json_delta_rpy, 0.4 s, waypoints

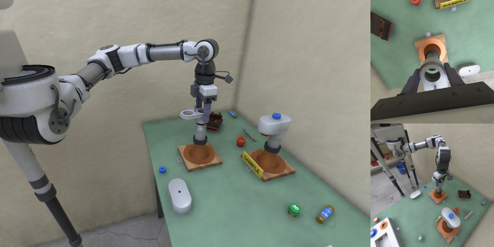R 705 59 209, 0 -1 -100, -10 -100 1, 59. Base. Camera 398 -452 519, 36 78 -51, 91 -41 2

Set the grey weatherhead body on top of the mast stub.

{"arm": {"position": {"x": 0.0, "y": -0.1, "z": -6.0}, "rotation": {"roll": 0.6, "pitch": 0.4, "yaw": -0.6}, "grip": 0.44}, "base": {"forward": 0.1, "left": 0.0, "turn_left": 0.0}}
